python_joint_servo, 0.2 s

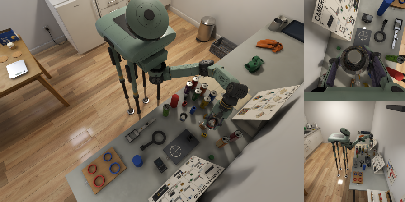R joints -47 109 62 79 60 99 31, 754 -50 346, 9 -41 -91, -98 -22 0, 51. Torso joints 614. Base. Camera 792 -505 1167, -39 31 -87, 64 77 -1
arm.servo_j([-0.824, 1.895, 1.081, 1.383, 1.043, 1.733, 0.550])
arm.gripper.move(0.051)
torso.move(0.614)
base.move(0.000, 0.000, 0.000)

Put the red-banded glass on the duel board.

arm.servo_j([-0.801, 1.924, 1.065, 1.490, 1.017, 1.682, 0.413])
arm.gripper.move(0.045)
